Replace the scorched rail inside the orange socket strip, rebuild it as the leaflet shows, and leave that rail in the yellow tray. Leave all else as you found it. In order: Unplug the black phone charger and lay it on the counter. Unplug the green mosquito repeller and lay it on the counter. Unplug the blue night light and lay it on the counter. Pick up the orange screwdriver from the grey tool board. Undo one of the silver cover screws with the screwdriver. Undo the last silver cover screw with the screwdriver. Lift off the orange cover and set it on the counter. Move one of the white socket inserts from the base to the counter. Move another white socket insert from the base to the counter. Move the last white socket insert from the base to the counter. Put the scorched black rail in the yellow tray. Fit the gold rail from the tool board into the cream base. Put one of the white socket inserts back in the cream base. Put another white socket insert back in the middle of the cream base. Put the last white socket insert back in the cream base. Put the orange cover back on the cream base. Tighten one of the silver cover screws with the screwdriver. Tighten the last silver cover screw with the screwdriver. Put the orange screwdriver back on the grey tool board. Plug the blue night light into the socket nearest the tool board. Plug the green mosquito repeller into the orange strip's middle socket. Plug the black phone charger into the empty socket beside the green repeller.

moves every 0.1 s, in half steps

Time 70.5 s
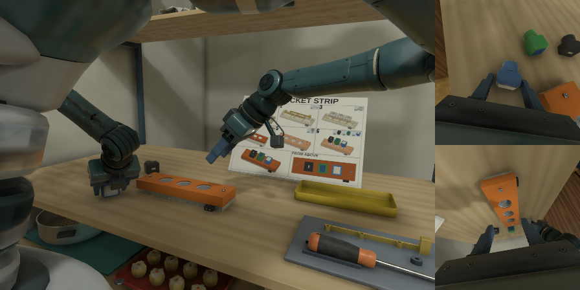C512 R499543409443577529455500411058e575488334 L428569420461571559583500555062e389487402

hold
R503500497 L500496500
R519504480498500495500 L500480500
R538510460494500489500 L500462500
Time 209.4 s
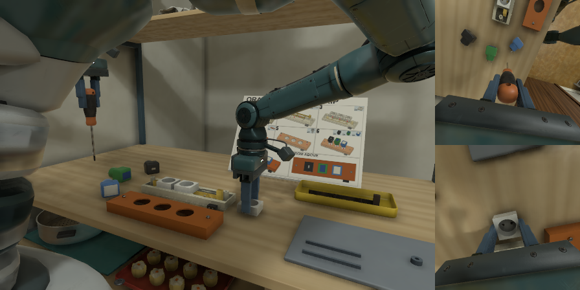C512 R520569399500600500456500410045e567486348 L413514435502600500461500408032e351457389

R495446502
R486442507
R463454522
R438468535e461488547
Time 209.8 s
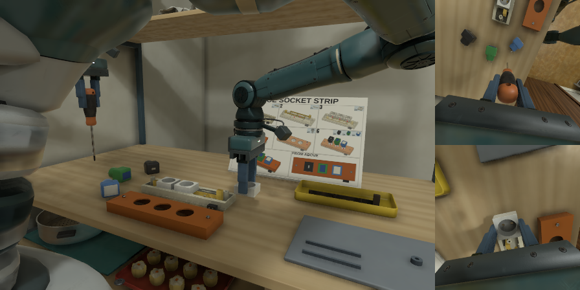C512 R517558401500600500456500410045e567482350 L413514435502600500461500408032e351457389

R423482546e443492561
R417492550
R418500546
R429504540
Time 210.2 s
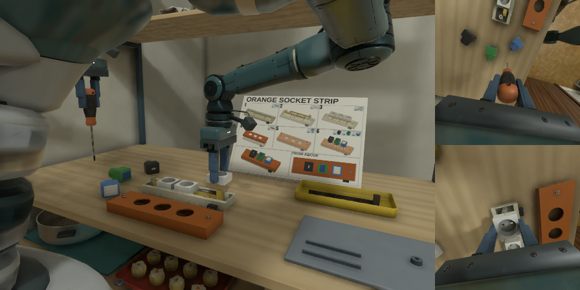C512 R500556411500600500456500410045e553482362 L412514435502600500461500408032e351457389

R454518527
R478528512
R494520504
R499506502
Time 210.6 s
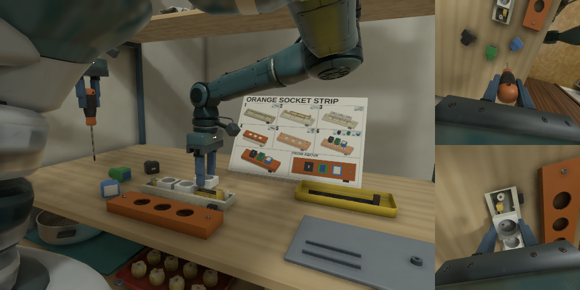C512 R493560415500600500456500410045e546485366 L413514435502600500461500408032e351457389

hold
hold
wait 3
R500508500497500507500
R500516500496500516500
